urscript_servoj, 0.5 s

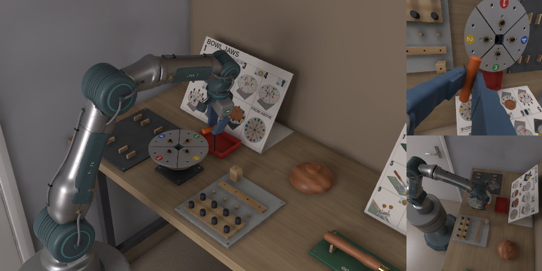R joints 46 21 86 15 70 7, 466 -372 193, 21 12 -97, 82 52 25, 16. Torso joints 75. Base. Camera -977 -443 1202, 81 6 -59, 6 -100 -1
servoj([0.8108, 0.3689, 1.4972, 0.2588, 1.2255, 0.1179])
rq_move(210)
set_torso([0.075])
set_base([0.000, 0.000, 0.0000])

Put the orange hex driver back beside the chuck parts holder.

servoj([0.8447, 0.5466, 1.2563, 0.1782, 1.4980, -0.7795])
rq_move(255)
